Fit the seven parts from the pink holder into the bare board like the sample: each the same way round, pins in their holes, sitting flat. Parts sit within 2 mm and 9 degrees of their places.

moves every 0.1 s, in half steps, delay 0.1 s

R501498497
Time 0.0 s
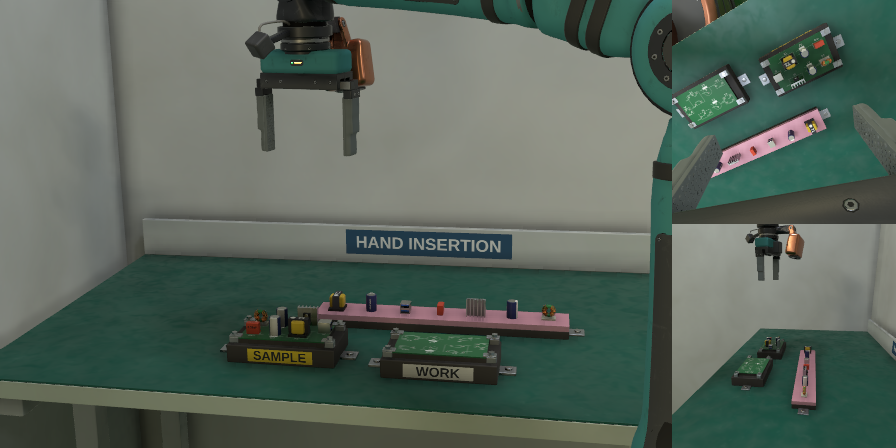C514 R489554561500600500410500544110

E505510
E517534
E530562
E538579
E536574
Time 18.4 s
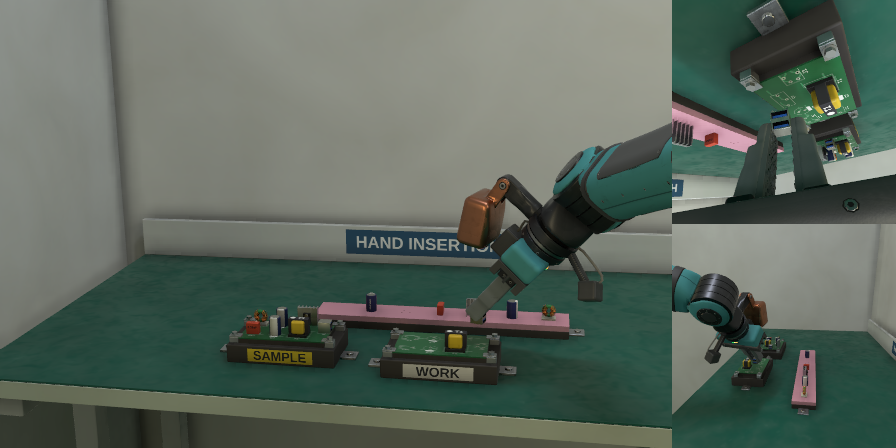C514 R543607549441575528457501410014

R506516481
hold
hold
hold
hold
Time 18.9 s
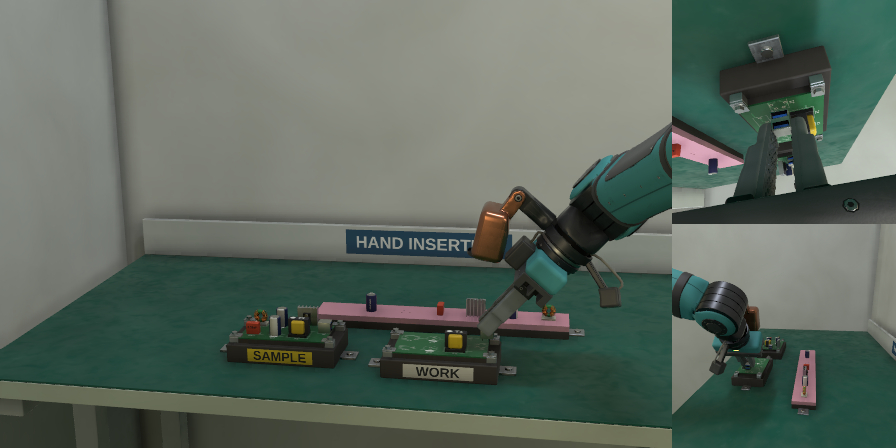C514 R544610544436575514478500402014

hold
hold
R500500500
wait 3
R494502501
R490504502
R491506504
R492506502
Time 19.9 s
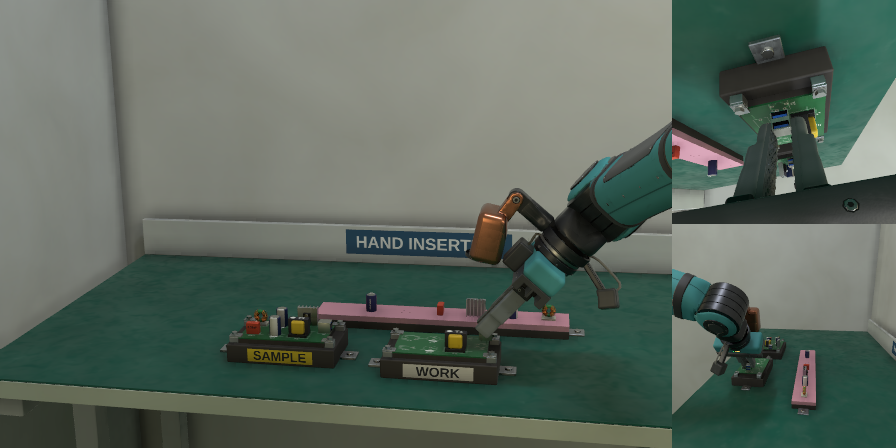C514 R544610545436575514478500402014

R494506501
R496508501
R498510500
R500510498
R500508500
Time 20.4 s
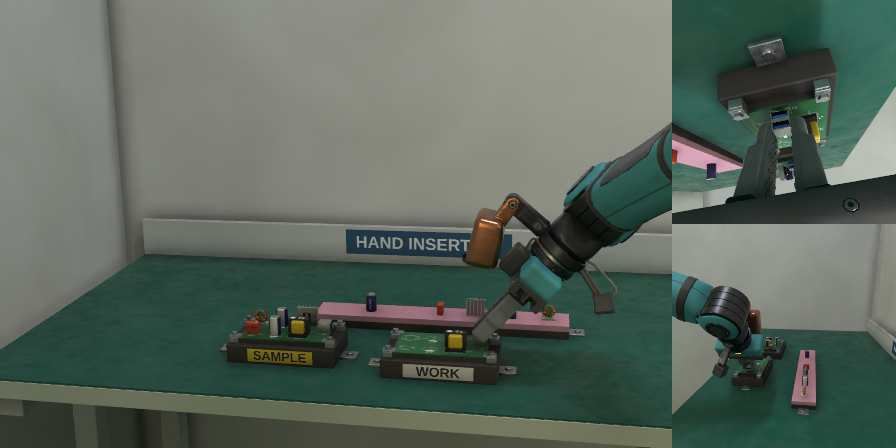C514 R543612545436575514478500402014

hold
hold
R500502500500500500510
R500502500500500500509
R500498498
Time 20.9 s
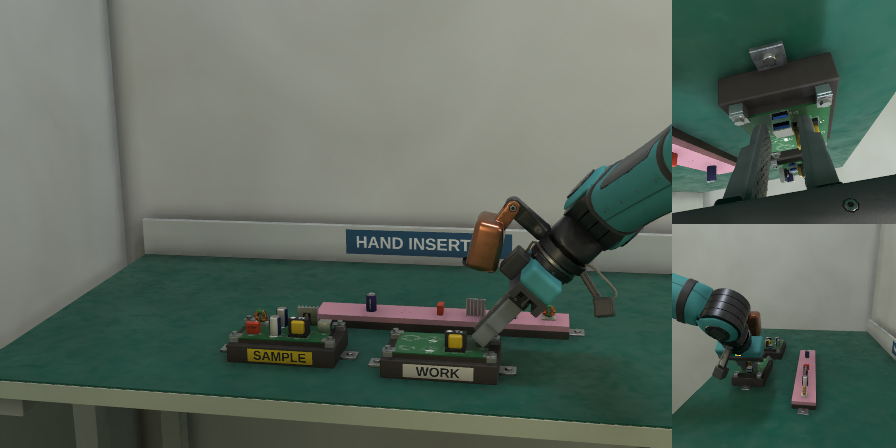C514 R543613545436575514478500402024

R500490498
R500480498
R500470498
R500466502
R511474512
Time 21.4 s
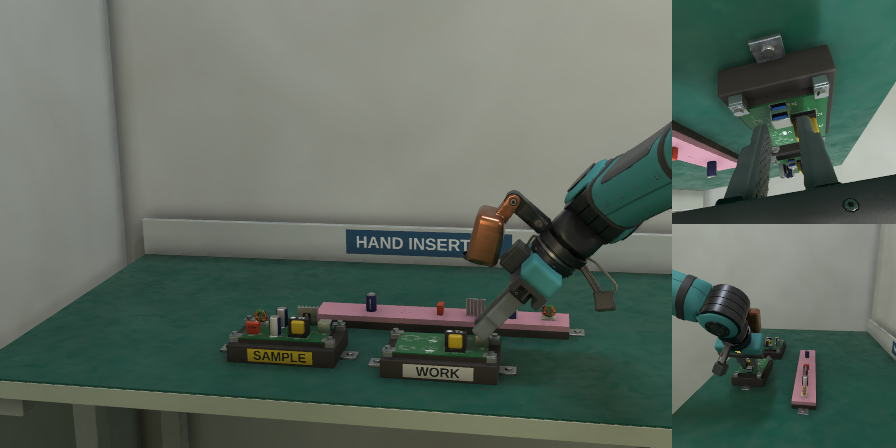C514 R543610545436575514478500402023

R525484527
R551492556
R578498585500500500497
R600500611
R613500622
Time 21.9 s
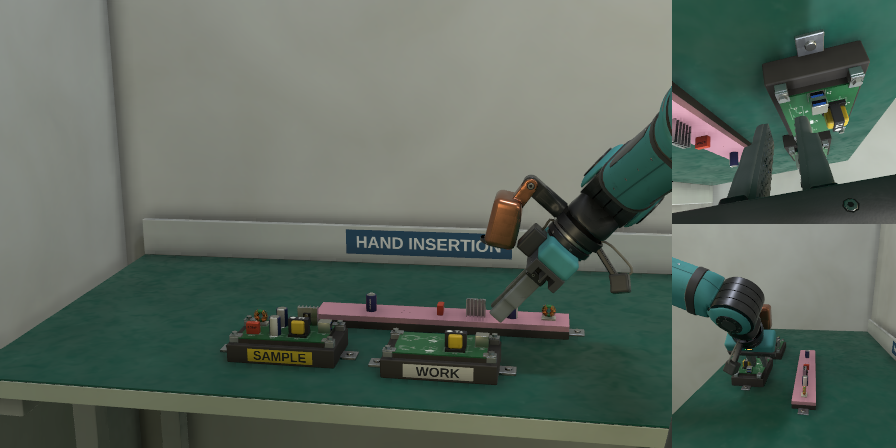C514 R551607554435575514478500402020

R613506622
R607512612
R580514583
R553514554
R526508527
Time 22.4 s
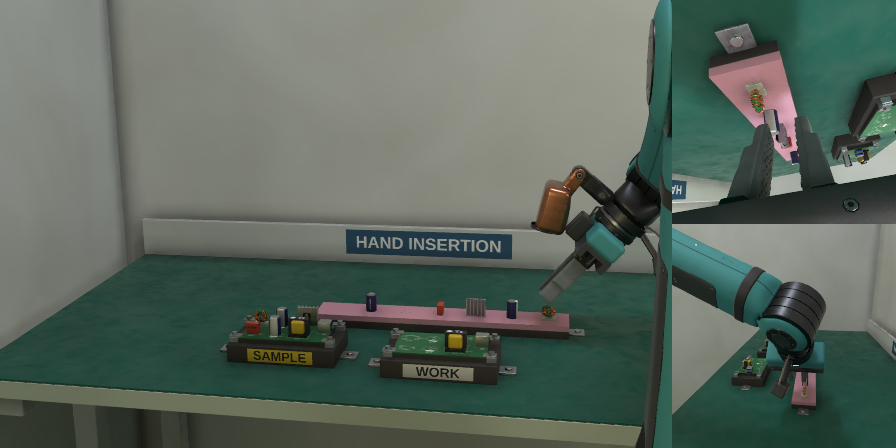C514 R571609576435575514478499402020

R513504512
hold
hold
hold
R494506501
R490514502
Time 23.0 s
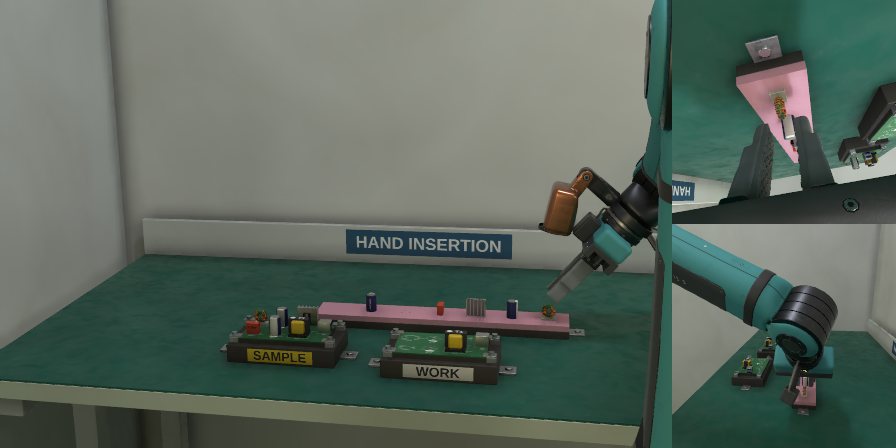C514 R574610578436575514478500402020

R488526503
R488530503
R492526500
R496518499
hold
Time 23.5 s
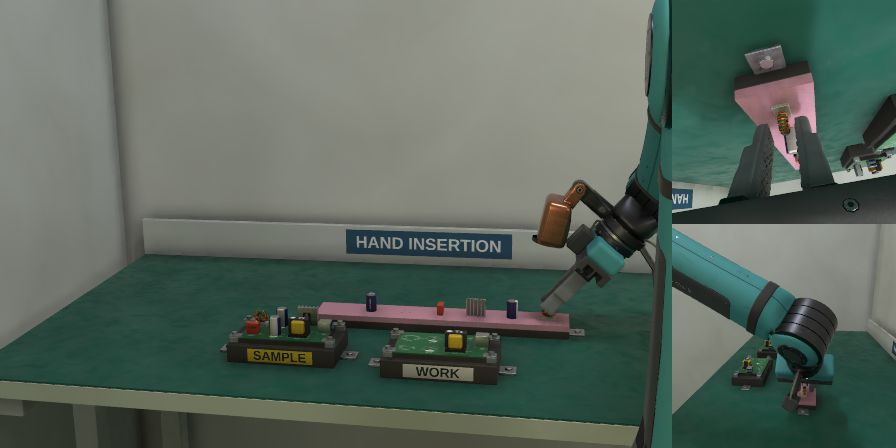C514 R572615579436575514478500402020

R500504498
hold
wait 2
R499498496
hold
hold
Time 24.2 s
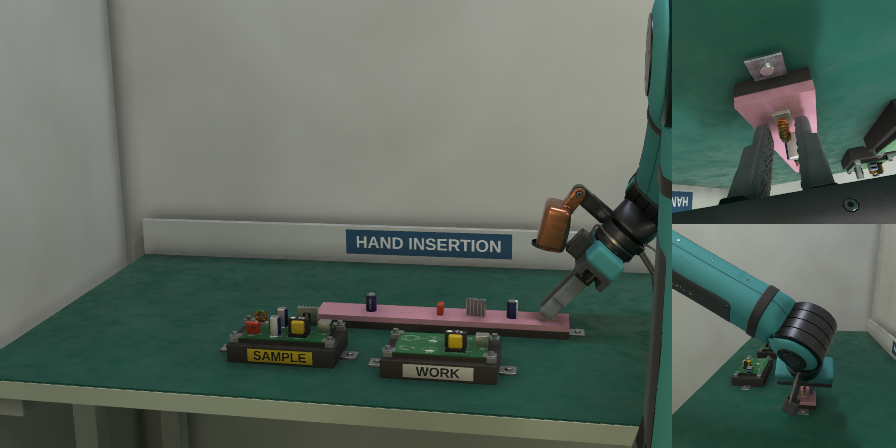C514 R572617579436575514478500402020

R500498498500500500480
hold
hold
hold
R500496498
R500488498
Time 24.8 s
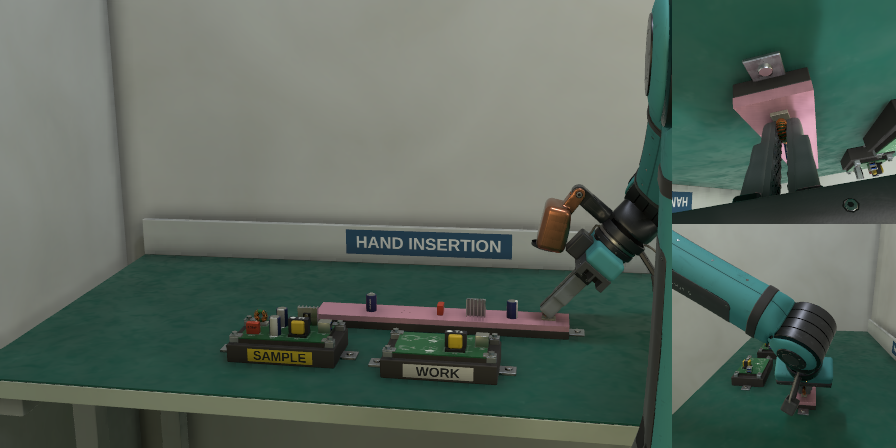C514 R572617579436575514478500402007

R500478498
R495464495
R488454492
R465460479
R437472467
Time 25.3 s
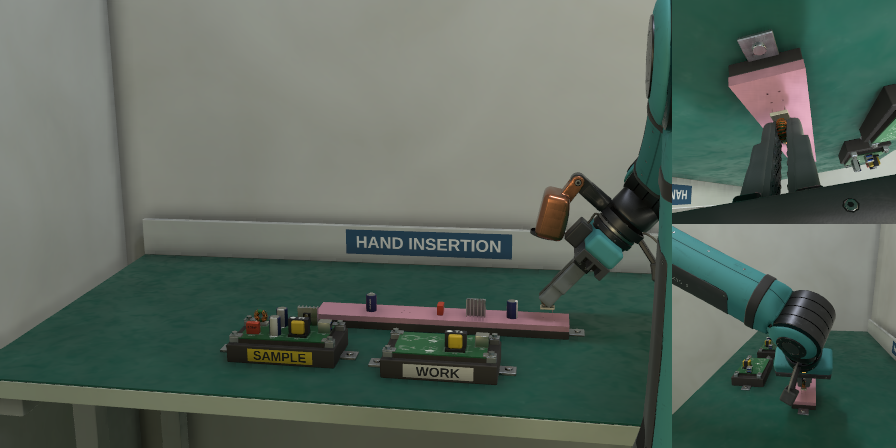C514 R571611578436575514478500402007

R407486451
R388494441
R376498433
R372498432
R370498431
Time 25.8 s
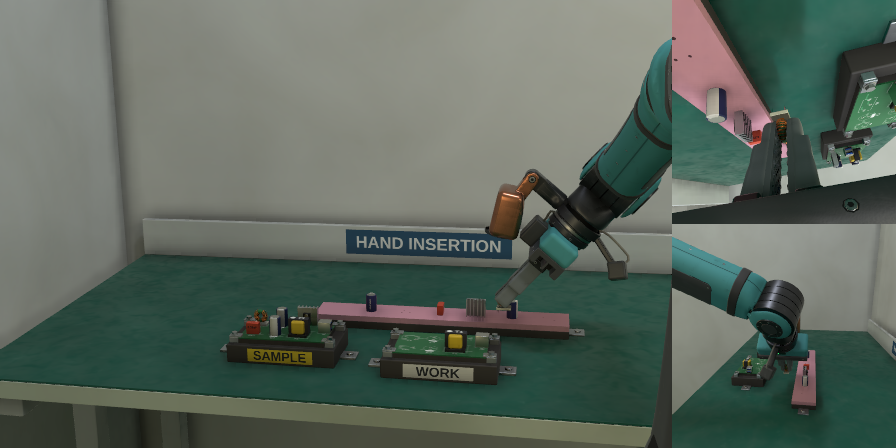C514 R551609569436576514478500402007

R370498431
R376498433
R388500439
R414504454
R442504468
